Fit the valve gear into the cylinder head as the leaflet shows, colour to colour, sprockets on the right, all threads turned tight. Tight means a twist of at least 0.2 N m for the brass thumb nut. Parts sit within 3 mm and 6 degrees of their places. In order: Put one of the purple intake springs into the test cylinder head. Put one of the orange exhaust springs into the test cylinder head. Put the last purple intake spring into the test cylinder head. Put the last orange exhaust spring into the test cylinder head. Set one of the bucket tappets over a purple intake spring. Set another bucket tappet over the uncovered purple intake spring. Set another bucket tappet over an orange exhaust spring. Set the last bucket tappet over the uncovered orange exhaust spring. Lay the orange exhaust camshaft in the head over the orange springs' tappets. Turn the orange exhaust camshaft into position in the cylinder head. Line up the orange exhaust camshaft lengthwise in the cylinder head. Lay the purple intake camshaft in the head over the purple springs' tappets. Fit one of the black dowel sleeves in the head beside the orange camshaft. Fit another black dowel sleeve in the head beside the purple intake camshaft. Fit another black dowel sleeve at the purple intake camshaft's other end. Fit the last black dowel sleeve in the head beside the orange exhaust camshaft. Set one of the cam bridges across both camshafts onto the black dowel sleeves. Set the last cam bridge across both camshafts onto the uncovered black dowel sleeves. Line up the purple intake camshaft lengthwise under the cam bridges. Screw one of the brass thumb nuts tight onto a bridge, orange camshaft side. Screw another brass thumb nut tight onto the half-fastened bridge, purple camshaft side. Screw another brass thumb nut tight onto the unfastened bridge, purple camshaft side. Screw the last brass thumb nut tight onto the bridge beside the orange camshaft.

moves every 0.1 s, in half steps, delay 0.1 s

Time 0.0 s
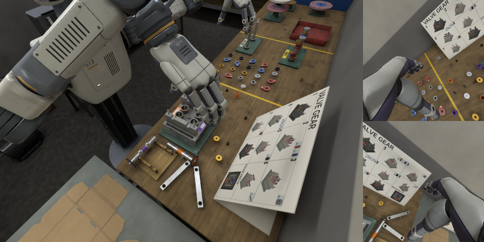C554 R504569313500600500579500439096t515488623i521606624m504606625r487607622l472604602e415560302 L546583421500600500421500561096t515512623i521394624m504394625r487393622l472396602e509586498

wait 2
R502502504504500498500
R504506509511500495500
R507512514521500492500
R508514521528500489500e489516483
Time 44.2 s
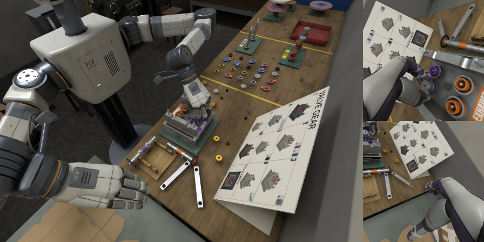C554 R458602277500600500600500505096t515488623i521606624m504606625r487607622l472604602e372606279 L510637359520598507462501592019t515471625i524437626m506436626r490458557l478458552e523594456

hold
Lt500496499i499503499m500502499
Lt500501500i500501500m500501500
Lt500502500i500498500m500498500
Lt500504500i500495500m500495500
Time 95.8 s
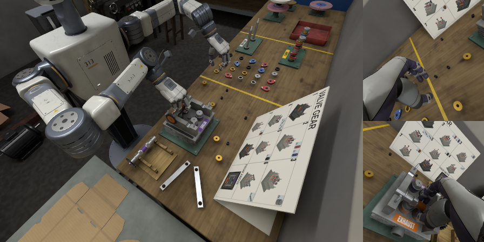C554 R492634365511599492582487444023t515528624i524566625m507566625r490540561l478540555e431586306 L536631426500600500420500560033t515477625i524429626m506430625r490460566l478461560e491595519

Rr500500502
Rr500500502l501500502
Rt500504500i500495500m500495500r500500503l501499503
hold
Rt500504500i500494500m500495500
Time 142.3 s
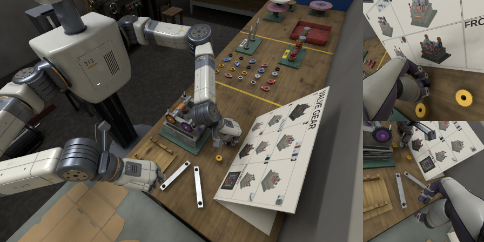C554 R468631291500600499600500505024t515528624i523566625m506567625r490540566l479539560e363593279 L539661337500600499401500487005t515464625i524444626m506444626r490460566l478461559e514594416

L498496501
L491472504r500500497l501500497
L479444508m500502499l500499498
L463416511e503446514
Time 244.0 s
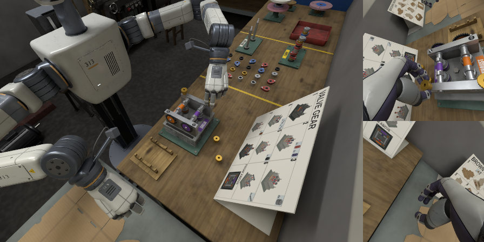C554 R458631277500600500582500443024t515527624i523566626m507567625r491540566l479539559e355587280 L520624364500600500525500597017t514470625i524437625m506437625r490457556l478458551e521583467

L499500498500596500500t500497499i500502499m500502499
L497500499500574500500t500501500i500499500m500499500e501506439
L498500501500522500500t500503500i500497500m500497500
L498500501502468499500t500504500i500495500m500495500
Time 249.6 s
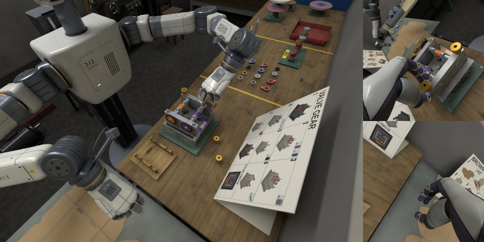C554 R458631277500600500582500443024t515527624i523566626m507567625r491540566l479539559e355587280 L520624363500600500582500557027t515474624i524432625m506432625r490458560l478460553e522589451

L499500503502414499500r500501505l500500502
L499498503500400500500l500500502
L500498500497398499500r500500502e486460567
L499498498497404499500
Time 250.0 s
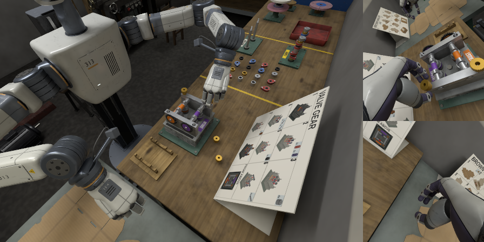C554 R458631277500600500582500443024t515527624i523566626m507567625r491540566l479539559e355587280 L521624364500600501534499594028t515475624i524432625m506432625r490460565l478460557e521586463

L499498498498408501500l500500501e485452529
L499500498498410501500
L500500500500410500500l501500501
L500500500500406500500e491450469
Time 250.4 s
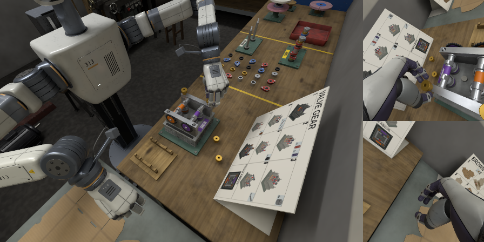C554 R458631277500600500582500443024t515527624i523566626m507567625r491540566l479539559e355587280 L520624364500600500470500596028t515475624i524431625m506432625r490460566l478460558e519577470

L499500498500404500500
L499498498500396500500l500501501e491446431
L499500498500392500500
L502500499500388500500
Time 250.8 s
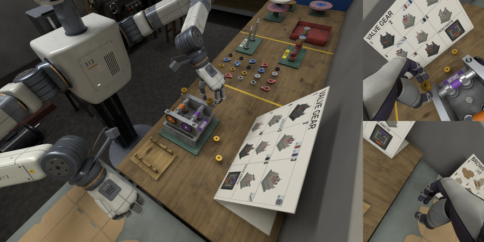C554 R458631277500600500582500443024t515527624i523566626m507567625r491540566l479539559e355587280 L520624364500600500416500554028t515475624i524431625m506432625r490460566l479461559e517567461

L501500497500388500500e483468392
L499500498501386502500
L497500499503388501500e474482397
L497504499503390501500e459466402
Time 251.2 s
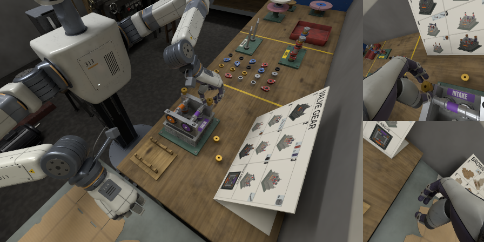C554 R458631277500600500582500443024t515527624i523566626m507567625r491540566l479539559e355587280 L521624364500600499402500479028t515475624i524431625m506432625r490460566l479461560e514561441

L498500501503388501500t500495500i500505500m500505500e451460408
L500498500500386500500e453472418
L499500498500392500500t500495500i500505500m500505500
L500500500500406500500t501500500i500505500m500505500e486516453
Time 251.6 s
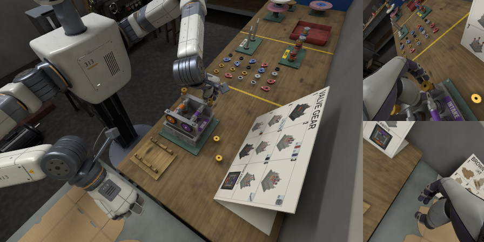C554 R458631277500600500582500443024t515527624i523566626m507567625r491540566l479539559e355587280 L520624364501600499446500416021t514472625i524436625m506436625r490460566l479461560e506555423

L501502502501432502500t501499500i500501500m500501500
L500500500501486502500t501494498i499502499m500502498l500500499
L499500498500538500500t502488497i499502499m500503498r500500497l501500498
L500500500500578500500t501490497l501500497
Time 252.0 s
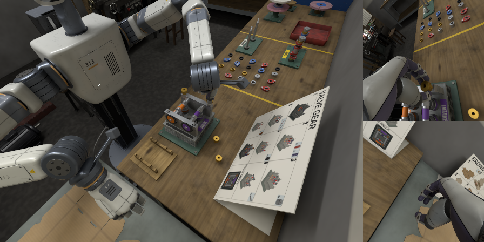C554 R458631277500600500582500443024t515527624i523566626m507567625r491540566l479539559e355587280 L520624364500600500475500403019t515471624i524437625m506437625r490460566l479461559e504557417

L501500502500600500500t500492498i499504499r500500497e505470551
L501500502500610500500r500500497l501500497
L501498502500610500500t499491498m500504499r500500497
L501498502498610501500t499489498i500505499r500500497l500500498
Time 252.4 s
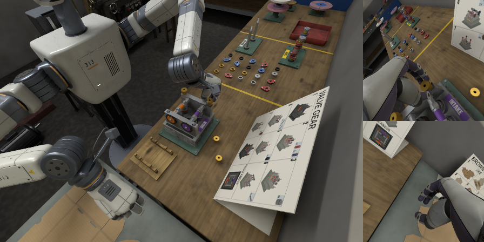C554 R458631277500600500582500443024t515527624i523566626m507567625r491540566l479539559e355587280 L520624364500600500419500442018t516471624i523437625m506437625r490460562l479461556e505553426

L501500502498612501500t499488497m500505498r500500497l500500498
L501500502500610500500l500499498
L503500501500610500500i499505498r500499498l500499498
L502500499498610501500e522536605
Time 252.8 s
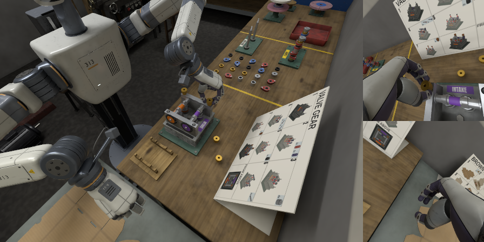C554 R458631277500600500582500443024t515527624i523566626m507567625r491540566l479539559e355587280 L520624364500600500401500516018t516470625i524437625m506437625r491460559l479461553e511554445

L503500501498610501500
L501498502498602501500t499489497r499499499l500499499
L503500501498596501500e511546564
L502500499498592501500
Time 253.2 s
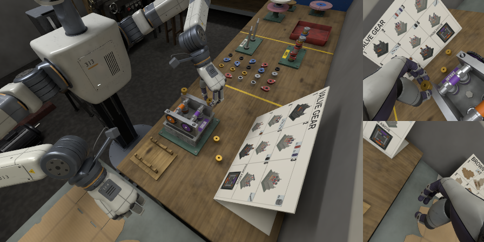C554 R458631277500600500582500443024t515527624i523566626m507567625r491540566l479539559e355587280 L520624364500600501439499579018t515470624i524437625m506437625r490459557l479460552e515562464

L502498499498588501500t498489497r500499499l500499499
L502498499499586503500e520568510
L502500499499590503500e527592491
L503500501500594500500r500499499e526598472
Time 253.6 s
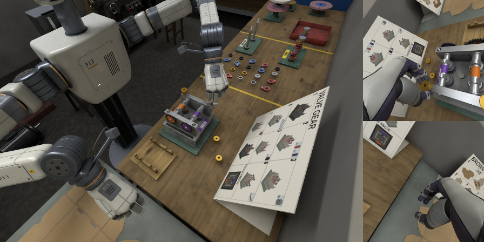C554 R458631277500600500582500443024t515527624i523566626m507567625r491540566l479539559e355587280 L520624364500600501498499600018t514470624i524437625m506437625r490458556l478458551e518573470

L503500501500600500500
L502500499500606500500t499491497i499505499m500505498
L500500500501600502500t499496499i500502499m500502499
L500500500501582502500t500501500i500499500m500499500r500501500
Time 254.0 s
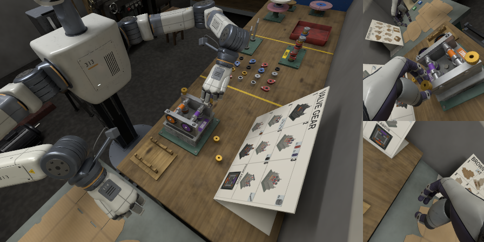C554 R458631277500600500582500443024t515527624i523566626m507567625r491540566l479539559e355587280 L520624364501600500563500577018t515470624i524437625m506437625r490457556l478458551e522588461

L500498500501534502500t500503500i500497500m500498500
L500500500500478500500t500504500i500496500m500496500e499490521
L499500503500432500500
L499500503502404499500t500502500i500499500r500500501l500500501
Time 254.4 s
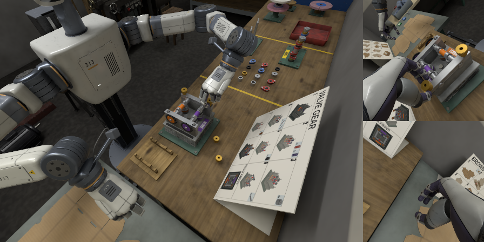C554 R458631277500600500582500443024t515527624i523566626m507567625r491540566l479539559e355587280 L521624363500600500571500570025t515473624i524433625m506433625r490458556l478458551e522589454

L500498500500396500500r500501502l500501504
L499498498500398500500i500499500r500501506l501503504e487464555
L500500500498404501500i500499500r500501504l501502505
L498500501498406501500l500500503
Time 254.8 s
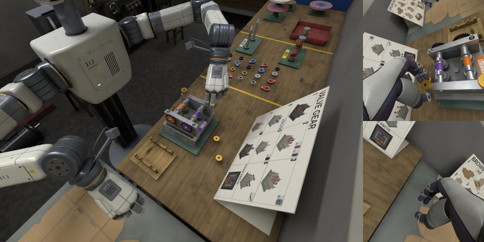C554 R458631277500600500582500443024t515527624i523566626m507567625r491540566l479539559e355587280 L521624364500600501517499599027t515475624i524433625m506432625r490459559l478460554e521584468

L498500501500406500500r500499504l500500503
L499500498500404500500e499476476
L501500497500400500500
L501500497500396500500r500500502l501500502
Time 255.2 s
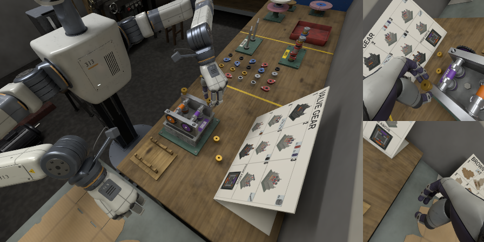C554 R458631277500600500582500443024t515527624i523566626m507567625r491540566l479539559e355587280 L520624364499600500445500583028t514475624i524432625m506432625r490459564l478461558e519578468

L501498497502390499500
L499500498502388499500r500501501e493462399
L499500498502388499500e487462395
L500500500502388499500e478460395
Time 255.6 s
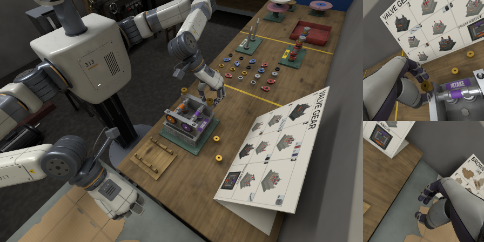C554 R458631277500600500582500443024t515527624i523566626m507567625r491540566l479539559e355587280 L520624364500600499402500522028t514475624i524432625m506432625r490459566l479461560e519572453

L500500500503388501500e462442399
L500500500503388501500e443422401
L499498498502388499500t501496500i500503500m500504500e437428406
L497498499502390499500t500495500i500504500m500505500e443454414
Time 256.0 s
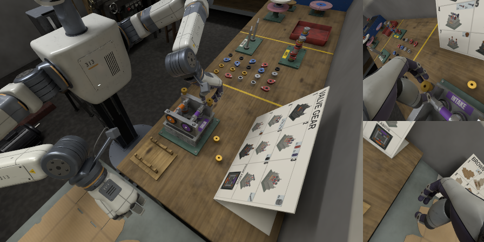C554 R458631277500600500582500443024t515527624i523566626m507567625r491540566l479539559e355587280 L521624364500600500416500446028t515475624i524432625m506432625r490460566l479461560e512560432

L500498500500390500500t500495500i500504500m500505500e460486428
L502498499500402500500t501500500i500504500m500505500
L503500501500422500500t501501500i500504500m500501500
L501502502501454502500i500505500
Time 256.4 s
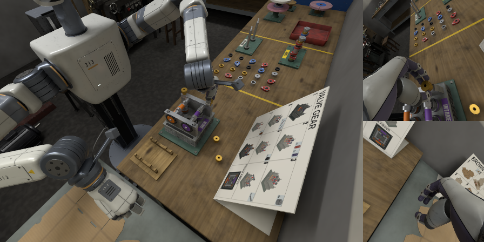C554 R458631277500600500582500443024t515527624i523566626m507567625r491540566l479539559e355587280 L521623364501600500473500404020t515472625i524437625m506437626r490460566l479461560e503555418

L498502501500482500500t500494499i499500500m500503499l500500499
L497500499500496500500t501489497i499500499m500505498r500500498l500500498
Lr500500497l500500497
Lt500490498i500503499m500505498
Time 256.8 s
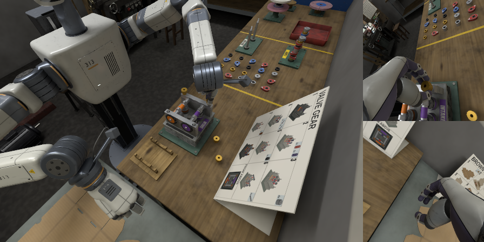C554 R458631277500600500582500443024t515527624i523566626m507567625r491540566l479539559e355587280 L520624364501600500488500401019t515471624i524437625m506437626r490460565l479461558e504558416

L500500500500510500500t500492498r500500497l501500497
L501500502500534500500r500500497e496484511
L501500502500562500500t500491498i499503499l501499498
L501500502500588500500t499491498r500500497l500500498
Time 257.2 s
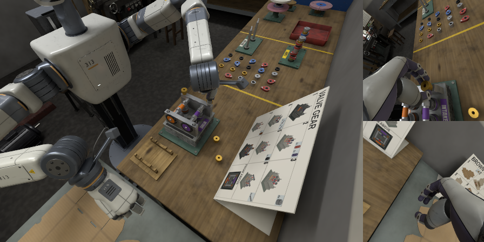C554 R458631277500600500582500443024t515527624i523566626m507567625r491540566l479539559e355587280 L520624364500600500472500404018t516471624i524437625m506438625r491460561l479461555e503557416

L500500500500604500500e509472556
L500500500500610500500r499499497l500500498
L501500502500612500500t499490497i500504499m500505498l500499498e516480579
L501500502500610500500t499488497m500506498
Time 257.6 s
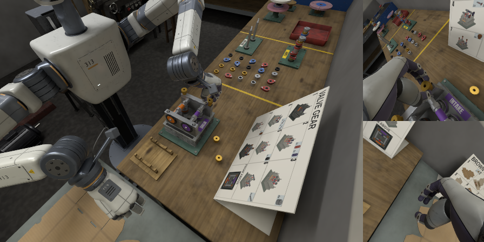C554 R458631277500600500582500443024t515527624i523566626m507567625r491540566l479539559e355587280 L520624364500600500415500447018t515471624i524437625m506438625r490460558l479460553e505551427

L501500502500608500500r500499499l500499499e523502598
L501500502498610501500i499504499l500499499
L501500502498610501500t498488497r500499499e526528608
L503500501500610500500r500499499l500499499
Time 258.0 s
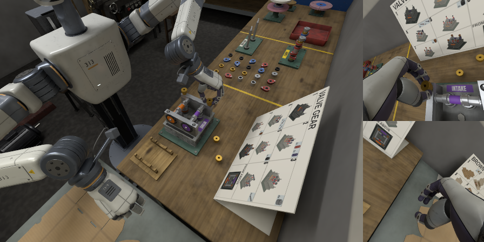C554 R458631277500600500582500443024t515527624i523566626m507567625r491540566l479539559e355587280 L520624364500600500403500522018t516470624i524437625m506437626r490459557l478459551e510552446

L503500501500608500500
L503500501500598500500e515548577
L503500501499592503500
L503500501499588503500
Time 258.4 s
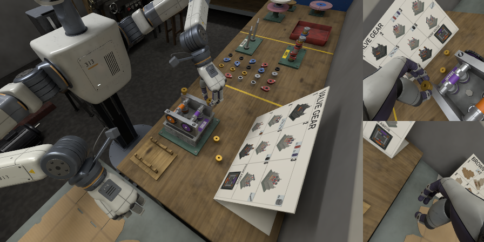C554 R458631277500600500582500443024t515527624i523566626m507567625r491540566l479539559e355587280 L520624364501600501437500577018t515470624i524437625m506437626r490458556l478458551e514561464

L503500501499586503500
L502500499499586503500e526582507
L502500499499590503500e531604487
L503502501499594503500e528600466
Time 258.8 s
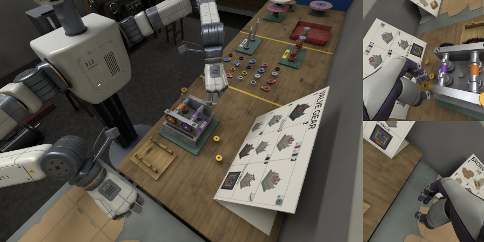C554 R458631277500600500582500443024t515527624i523566626m507567625r491540566l479539559e355587280 L520624364500600500501500600018t515470625i524437625m506437626r490458556l478458551e518572470

L503502501501602502500
L502500499501604502500t499491498m500506498r500499500
L502500499501596502500t499497499i500502499m500503499
L500500500500574500500t500501500i500499500m500499500r500501500
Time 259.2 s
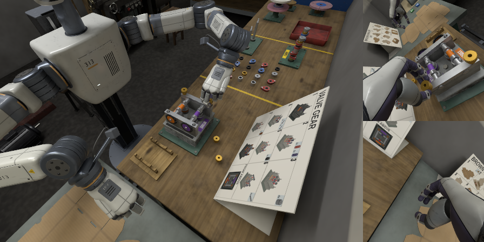C554 R458631277500600500582500443024t515527624i523566626m507567625r491540566l479539559e355587280 L520624364500600500566500575018t515470625i524437625m507437626r490457556l478458551e522588460

L500500500500522500500t500503500i500497500m500497500r500501500
L500500500501468502500t500505500i500495500m500495500e499488525
L501500502501424502500i500496500
L501500502502402499500i500498500r500501502l500501501
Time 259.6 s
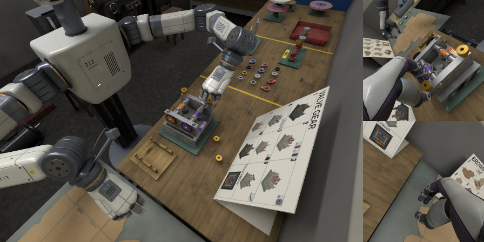C554 R458631277500600500582500443024t515527624i523566626m507567625r491540566l479539559e355587280 L521624364500600500569500572026t515474625i524433625m507433626r490458556l478458551e522589455

L498500501500398500500r500501506l501503503e488470571
L497498499497404499500t500499500m500500499l500501504e485456552
L499498498500406500500l500501503
L499500498500408500500r500500502l500499504
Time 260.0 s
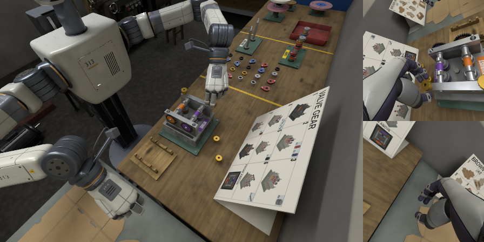C554 R458631277500600500582500443024t515527624i523566626m507567625r491540566l479539559e355587280 L521624364500600500507500600028t515475625i524432625m506431625r490459561l478460554e520582468

L500500500500406500500r500500502l501501504e491458495
L500500500498404501500l501501504e489446478
L499498498500404500500r500500502
L499500498500400500500r500500502
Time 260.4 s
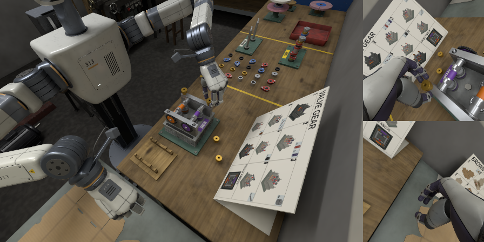C554 R458631277500600500582500443024t515527624i523566626m507567625r491540566l479539559e355587280 L520624364499600500444500583028t515474625i524432625m506431625r490459564l479461559e518573468

L501500497500392500500e492456415
L502500499500388500500
L502500499502388499500e483464392
L499500498502388499500
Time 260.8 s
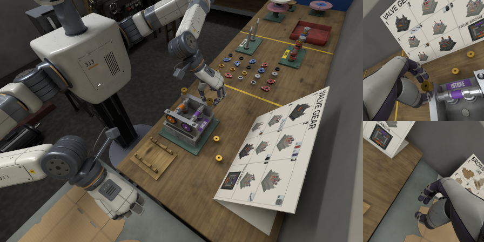C554 R458631277500600500582500443024t515527624i523566626m507567625r491540566l479539559e355587280 L521624364500600499402500522028t515474625i524432625m506431625r490459565l479461559e516564453

L497500499502388499500e473476395
L497502499503388501500e461466401
L500500500501388502500t500496500i500503500m500503500e451460408
L497500499501388502500t500494500i500504500m500505500e450466415
